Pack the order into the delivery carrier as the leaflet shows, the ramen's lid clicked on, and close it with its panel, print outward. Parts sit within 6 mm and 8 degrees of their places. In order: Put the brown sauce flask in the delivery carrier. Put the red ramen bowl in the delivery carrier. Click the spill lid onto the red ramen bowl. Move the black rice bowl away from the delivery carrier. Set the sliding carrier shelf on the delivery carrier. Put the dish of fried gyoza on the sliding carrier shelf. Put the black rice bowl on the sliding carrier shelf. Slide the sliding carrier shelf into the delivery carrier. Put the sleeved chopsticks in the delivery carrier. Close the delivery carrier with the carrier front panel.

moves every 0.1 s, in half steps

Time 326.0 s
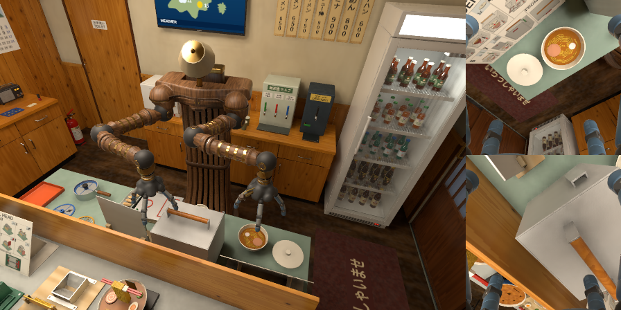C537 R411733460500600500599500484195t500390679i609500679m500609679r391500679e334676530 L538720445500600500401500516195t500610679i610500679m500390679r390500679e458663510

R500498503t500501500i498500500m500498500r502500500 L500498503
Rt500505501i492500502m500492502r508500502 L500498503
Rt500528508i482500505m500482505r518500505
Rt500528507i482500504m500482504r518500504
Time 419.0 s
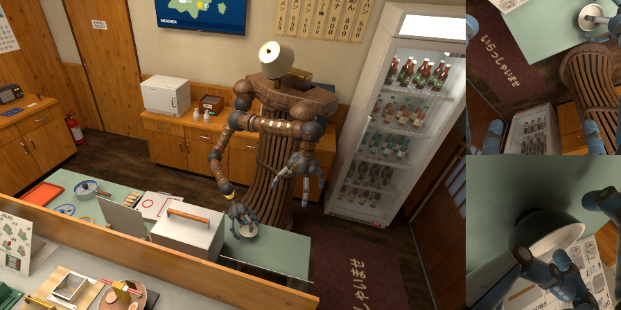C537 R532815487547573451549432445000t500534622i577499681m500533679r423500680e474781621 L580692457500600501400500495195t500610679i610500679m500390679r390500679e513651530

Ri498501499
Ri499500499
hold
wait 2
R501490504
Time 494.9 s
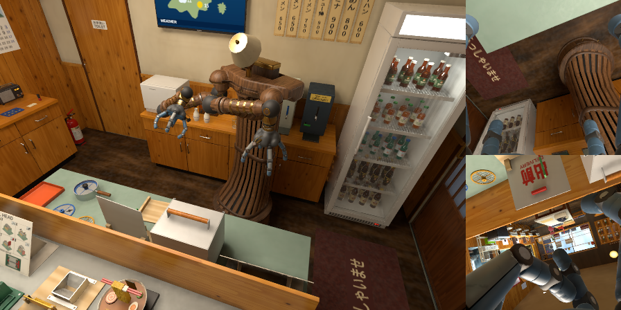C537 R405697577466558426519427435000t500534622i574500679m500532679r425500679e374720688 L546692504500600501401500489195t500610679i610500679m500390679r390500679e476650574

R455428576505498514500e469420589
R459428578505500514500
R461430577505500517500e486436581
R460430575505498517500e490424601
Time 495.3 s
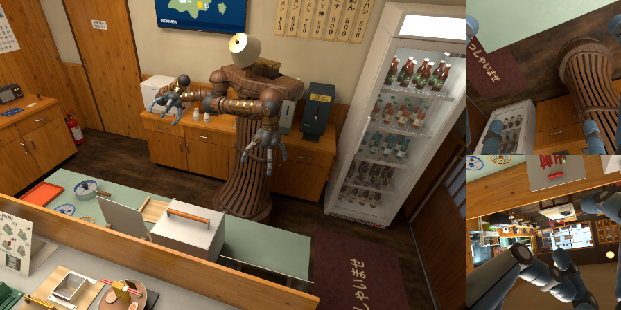C537 R395682594459555427529432433000t500534622i574500679m500532679r425500679e368704706 L546692504500600501401500489195t500610679i610500679m500390679r390500679e476651574

R462430578506498516500e496438596
R465430581506498516500e505456575
R465430578505500517500e507468571
R465432578505500517500
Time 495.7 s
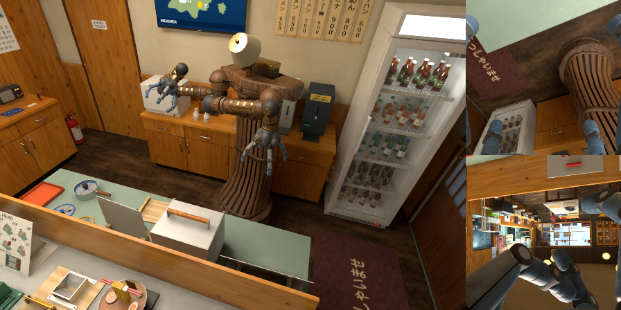C537 R387667612453552429538439431000t500534622i574500679m500532679r425500679e369693726 L546691505500600501401500489195t500610679i610500679m500390679r390500679e476650574

R466432580506500516500
R469432580506500516500
R471432582506500519500e524464582
R472434583506500519500e536454602
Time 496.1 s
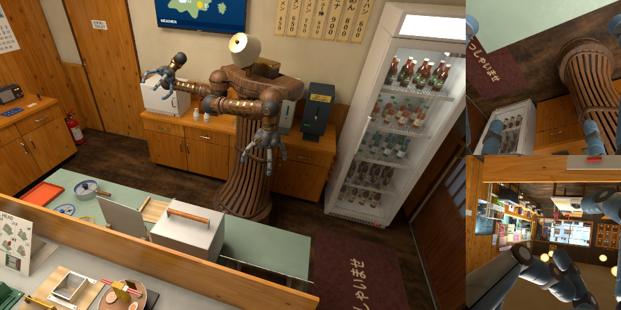C537 R378652630447549431546448428000t500534622i574500679m500532679r425500679e373686742 L546692504500600501401500489195t500610679i610500679m500390679r390500679e476651574

R476434585507500517500e534464584
R476434585507500517500e528480563
R475436583507500517500e526490554
R476438582507500517500e527490549
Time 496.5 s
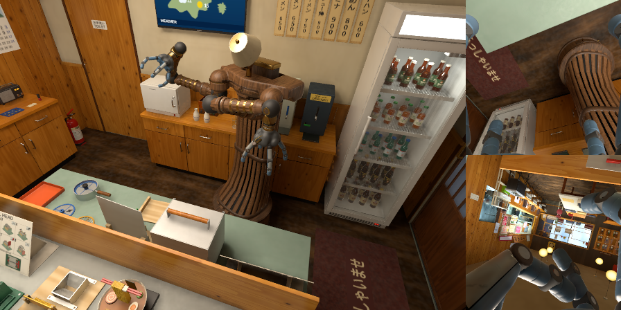C537 R372638649441545433553458426000t500534622i574500679m500532679r425500679e380680759 L546692505500600501401500489195t500610679i610500679m500390679r390500679e476650573

R479440579507502517500e527488546
R486452563506502513500
R494468542504500507500
R497484518501500504500
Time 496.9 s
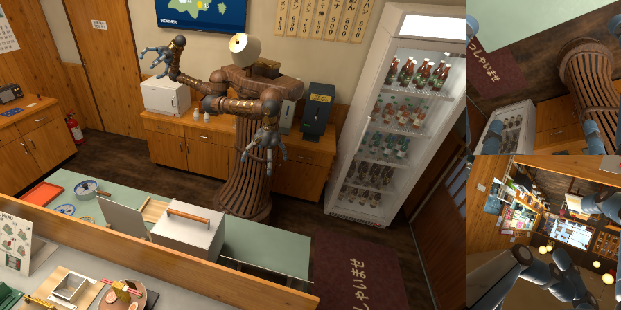C537 R368629661438543434556466425000t500534622i574500679m500532679r425500679e384678767 L546691505500600501401500489195t500610679i610500679m500390679r390500679e476651573

R501494504
hold
hold
hold
